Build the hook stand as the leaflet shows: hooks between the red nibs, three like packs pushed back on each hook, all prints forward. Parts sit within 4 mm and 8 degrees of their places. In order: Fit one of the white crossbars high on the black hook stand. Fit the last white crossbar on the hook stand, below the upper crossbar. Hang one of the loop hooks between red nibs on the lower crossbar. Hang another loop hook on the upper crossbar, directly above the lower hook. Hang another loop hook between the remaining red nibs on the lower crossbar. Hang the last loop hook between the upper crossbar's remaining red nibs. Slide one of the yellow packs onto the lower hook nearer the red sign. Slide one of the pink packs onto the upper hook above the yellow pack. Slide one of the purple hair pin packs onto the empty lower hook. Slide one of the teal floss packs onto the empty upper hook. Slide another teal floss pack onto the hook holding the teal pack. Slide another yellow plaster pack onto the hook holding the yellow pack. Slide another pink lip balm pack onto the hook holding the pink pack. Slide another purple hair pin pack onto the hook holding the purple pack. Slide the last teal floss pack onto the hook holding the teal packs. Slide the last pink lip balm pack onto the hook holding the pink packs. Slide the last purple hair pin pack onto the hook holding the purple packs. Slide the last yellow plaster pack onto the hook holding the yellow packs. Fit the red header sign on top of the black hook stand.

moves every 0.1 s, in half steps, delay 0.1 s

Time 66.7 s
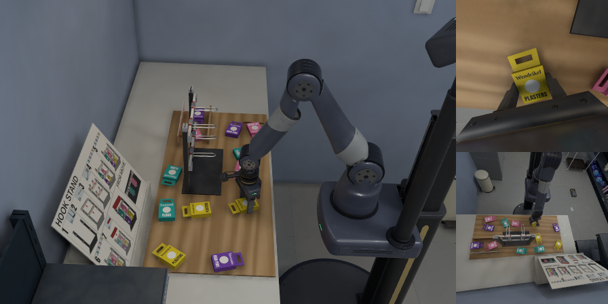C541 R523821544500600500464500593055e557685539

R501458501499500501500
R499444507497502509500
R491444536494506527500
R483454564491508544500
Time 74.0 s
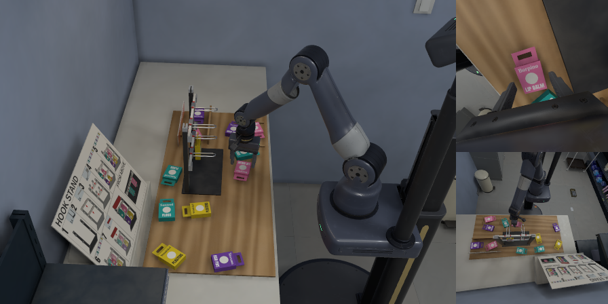C541 R521814590500600500402500521070e563686563

R501510499
R503522500499498499500
R503530500
R501530499
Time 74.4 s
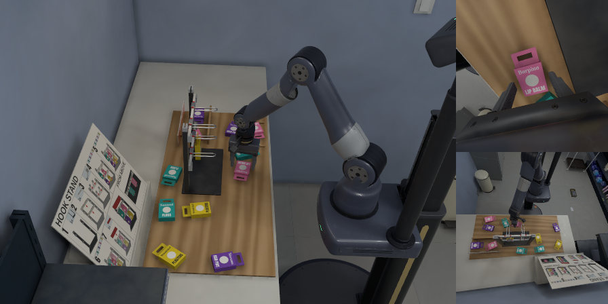C541 R522818590501600499402501520070e561689565

R501522499
R501512499
R500504500
hold
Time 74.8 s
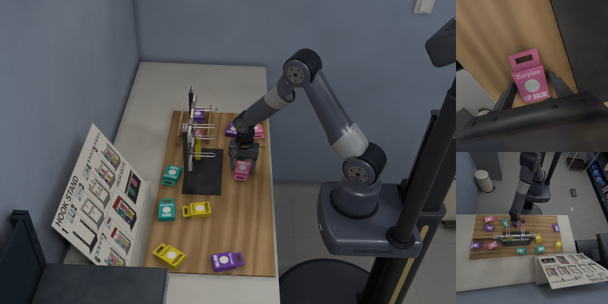C541 R522821590501600499402501520070e559691566

hold
R503500500500500500483
hold
hold
hold
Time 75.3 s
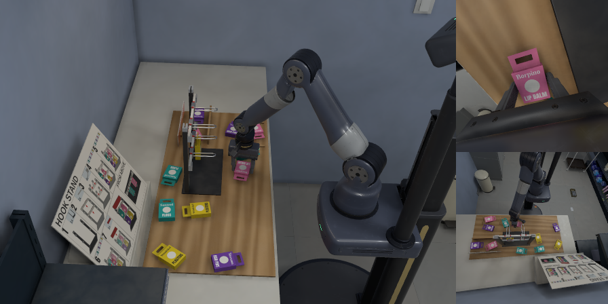C541 R522821590501600499402501520056e559691566

R500500500
hold
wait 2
R501490499
R501478499
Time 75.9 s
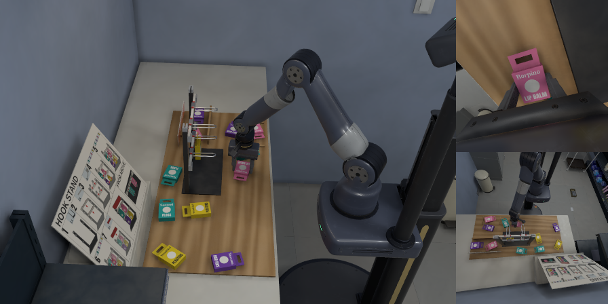C541 R522821590501600499402501520055e559691566

R501462499
R500448500497504506500
R493438502484520523500
R486436503467534540500
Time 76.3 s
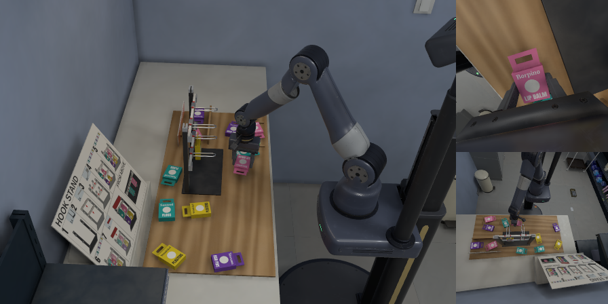C541 R521812590497600497403498523055e564686563

R480436506462540549500
R476442508460540550500
R475444509460540550500
R473444513462540552500
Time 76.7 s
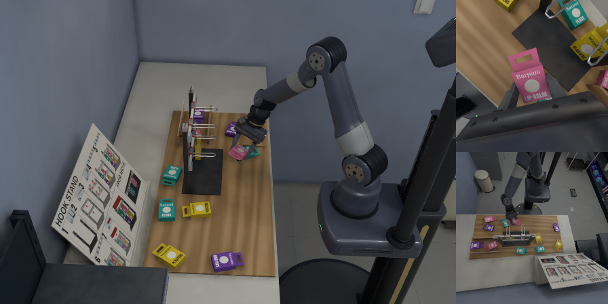C541 R516799591459588476419477554055e576681567

R475446515462542552500
R475448515460542550500
R474446516460540550500
R474444519462540552500
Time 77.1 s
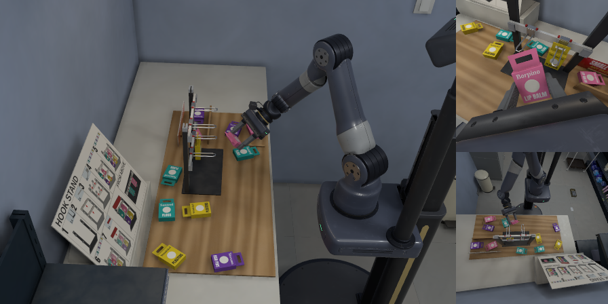C541 R510787594423558474451472583055e582681573

R472444520462542552500
R469444523460540550500
R467450521464534546500
R466460518471530539500
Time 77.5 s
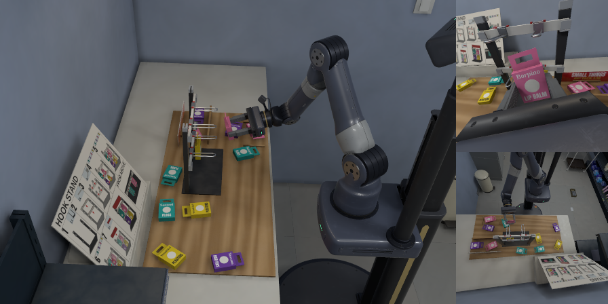C541 R504775600402519490488487598055e581685578

R472474509479522527500
R480488503486512517500
R489494500
R497498500497502503500
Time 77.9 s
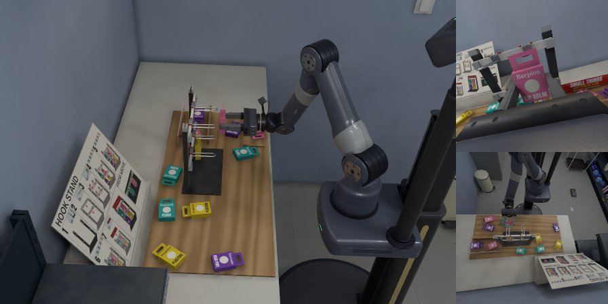C541 R498771602400501503503500600055e574689580

hold
hold
hold
R490498499
R476496499
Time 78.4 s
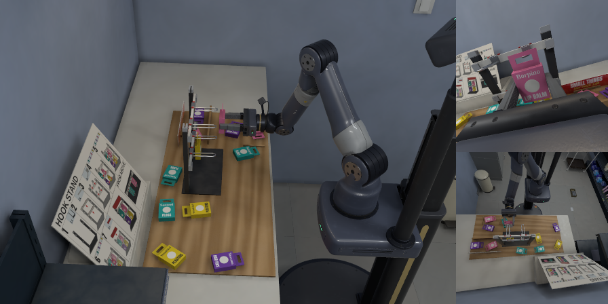C541 R498770602400500504504501600055e573690580

R459498500
R446500501
R441500501
R441500501
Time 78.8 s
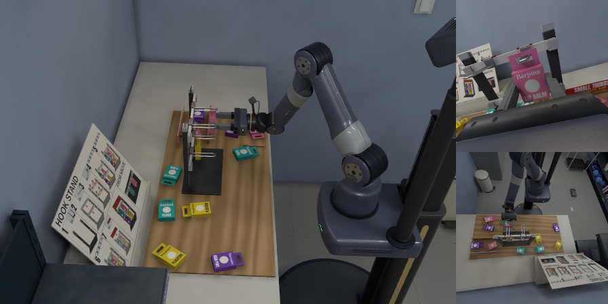C541 R488770602400500503503501600055e569691578

R446500501
R453500500
R470502499
R486502500500500500511
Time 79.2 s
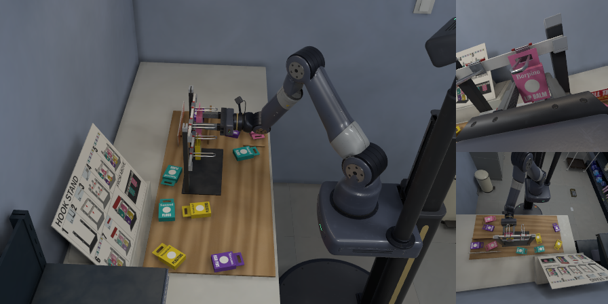C541 R476771602400500503503501600055e563694576

hold
hold
R501500499
hold
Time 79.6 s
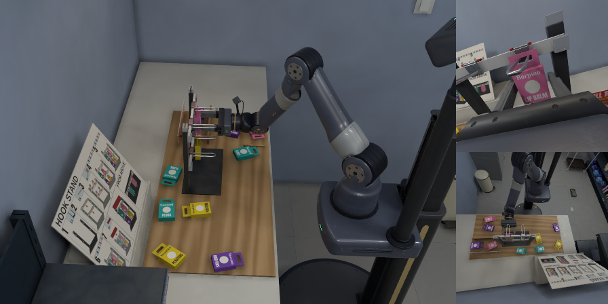C541 R476771603400500503503500600066e562695576

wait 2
R513498498
R524498498
R538498498
R549500492501498499504
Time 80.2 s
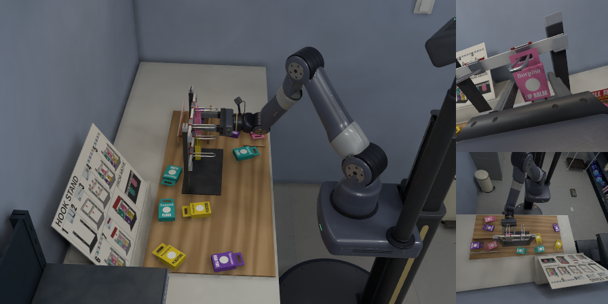C541 R478771602400500503503500600066e563694576

R561508456505488489500
R566518414511472477500
R554522383518456473500
R536528366526444473500
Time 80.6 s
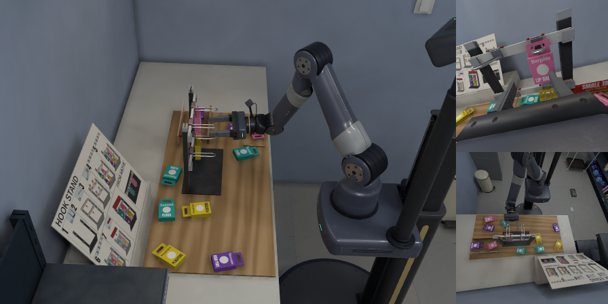C541 R490773593401509494493497600070e570689575

R525530364533436477500
R521528371539434482500
R517528381542432485500
R516528391544430489500
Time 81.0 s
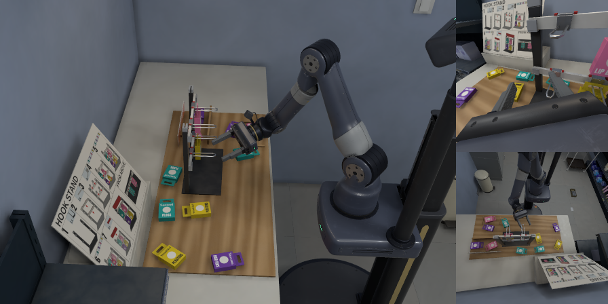C541 R497780561419534453444477580070e571682565

R515526401545430493500
R516524408545432496500
R515524412545432499500
R515524418545434502500
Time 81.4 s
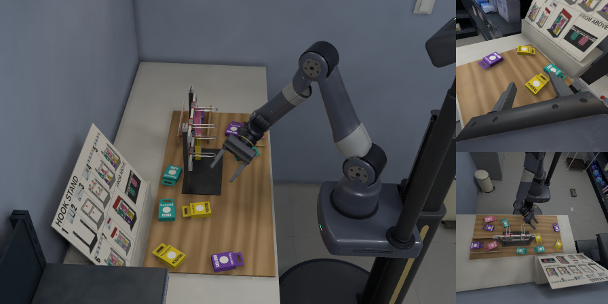C541 R500785542447554435416462538070e569681558

R512524423544434503500
R511522428543434505500
R510522429540434508500
R510524426541432509500
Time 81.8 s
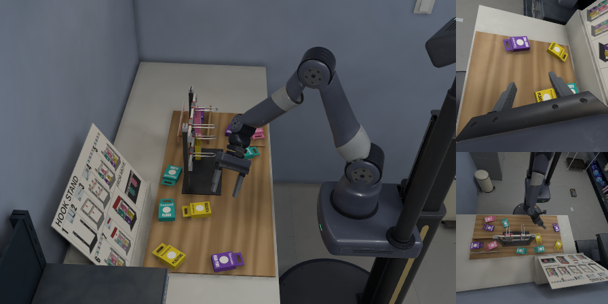C541 R503791525478575438412457478070e566679546

R508526428541432512500
R505526428540432513500
R505526428537432513500
R502528425536432515500
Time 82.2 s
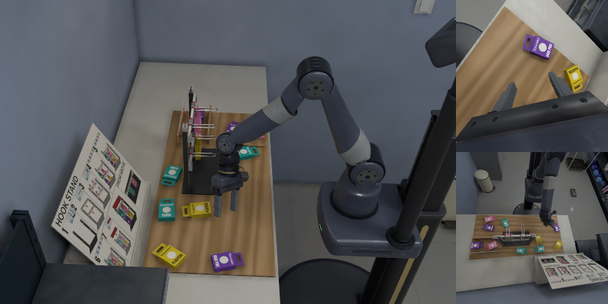C541 R504797507501592462447468422070e561681529

R501532424533432515500
R498538421533432515500
R498544424530438515500
R497546434524446512500
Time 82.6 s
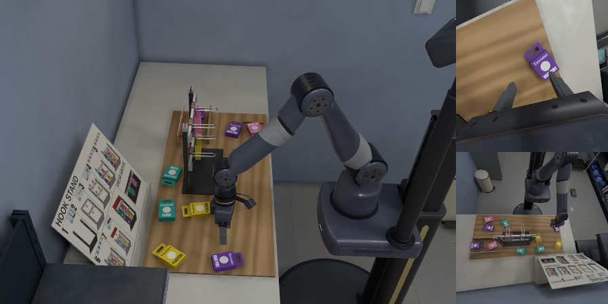C541 R504805490503599488497488401070e558686513

R499542458517462505500
R501530482511480503500
R501516496504492501500
hold
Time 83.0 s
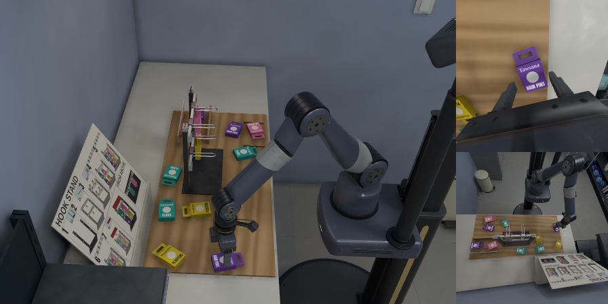C541 R504813482501600500521500402070e555690505

hold
hold
hold
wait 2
R503498503
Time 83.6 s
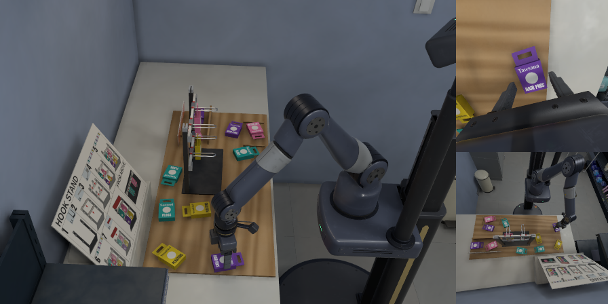C541 R504814482501600500522500402070e554691505

hold
R502498504
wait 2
R501512501500498500500
R501524501
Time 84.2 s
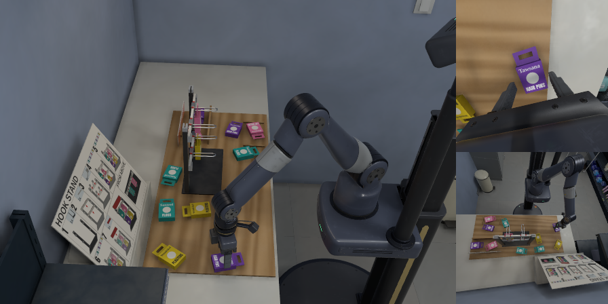C541 R504813483501600500522500402070e554691505

R500530503
R499528501
R501522501
R501512501
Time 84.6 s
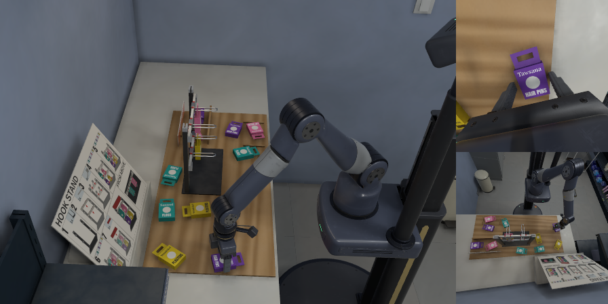C541 R503820483501600500523500403070e551695504

R501504501
R501500501
R501500501500500500483
hold
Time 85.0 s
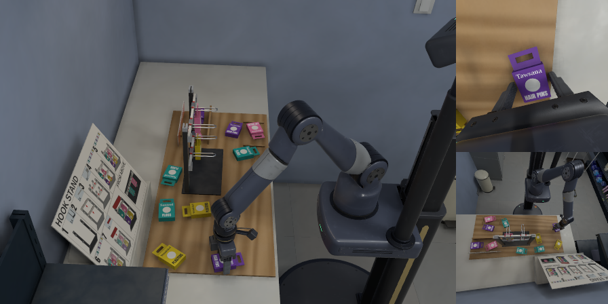C541 R503821483501600500523500403070e550695504

hold
hold
hold
hold
R503488503
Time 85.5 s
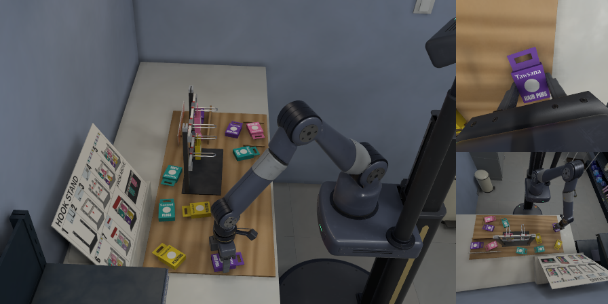C541 R503822483501600500523500403055e550696503

R503476503
R503456503497504500500
R503442508493510499500
R512440534483532489500
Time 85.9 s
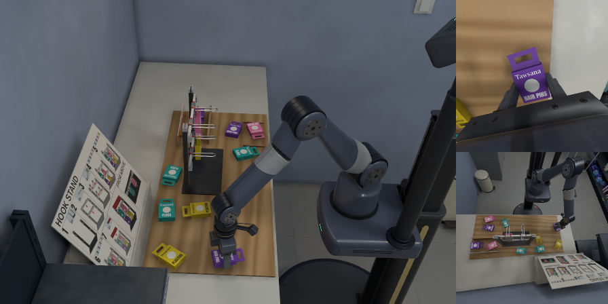C541 R504815483501600499521499402055e553692505

R518450559471554478500
R519464570465562473500
R517478566464562471500
R514486560463562473500
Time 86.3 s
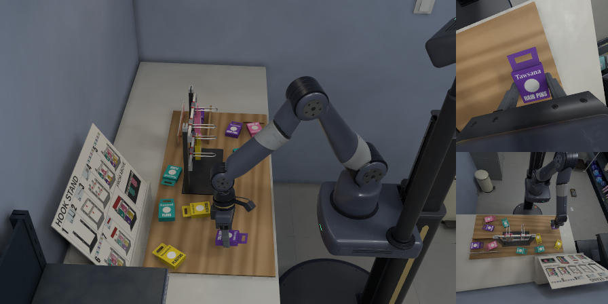C541 R507805496513595471474475407055e555686522

R513490556461562474500
R510492554460560475500
R508492552460560475500
R504492551457560476500
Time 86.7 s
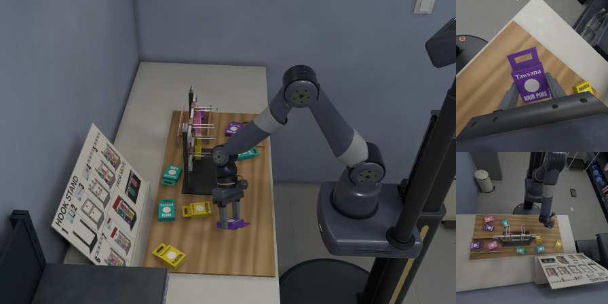C541 R509803507510581443435462435055e553687534

R503492549454560478500
R500492550457560481500
R498494551456562483500
R497494552456562485500
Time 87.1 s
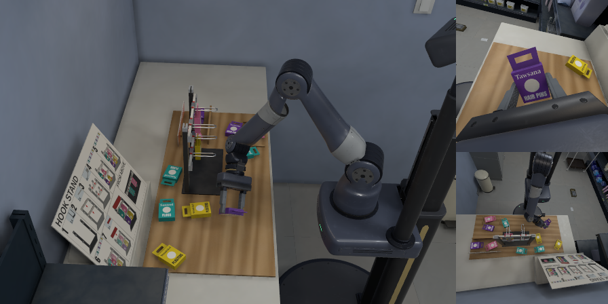C541 R509802517488558419409461486055e552691551

R497494555457562487500
R496494557456562488500
R494496564457564490500
R493498568460564492500
